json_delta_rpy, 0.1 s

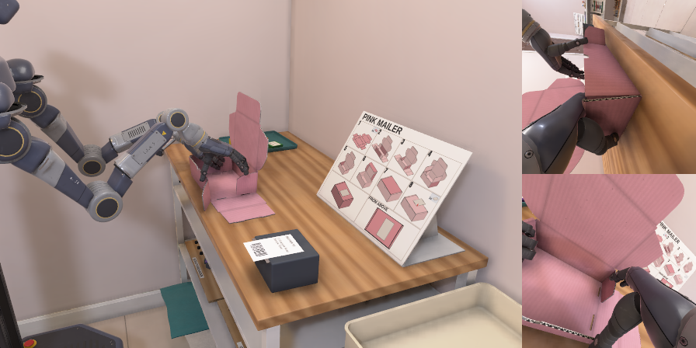R 628 -74 929, 14 -2 -99, 99 -9 14, 96, tips 14 -25 117, 21 106 124, 5 112 126, -12 107 122, -28 105 102. L 656 137 881, 73 0 -69, -7 100 -7, 21, tips 15 -29 124, 21 -65 125, 4 -65 125, -12 -65 122, -28 -67 109. Base. Camera 300 -1234 1419, 33 86 -38, 93 -36 0

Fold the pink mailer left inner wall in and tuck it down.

{"left": {"position": {"x": 0.0, "y": 0.1, "z": -4.1}}}
